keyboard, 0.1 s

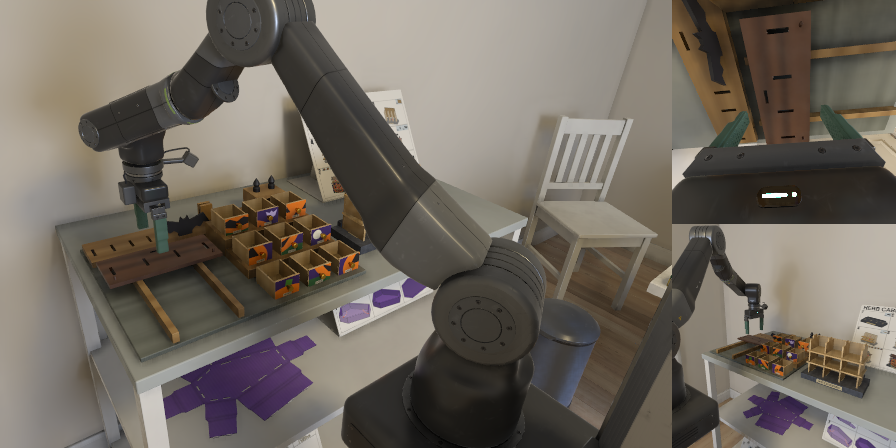R -333 452 798, 0 100 0, 62 0 -79, 104. Base. Camera 547, 3 45 89, 100 -7 0

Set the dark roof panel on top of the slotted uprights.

> d2 f13 w1
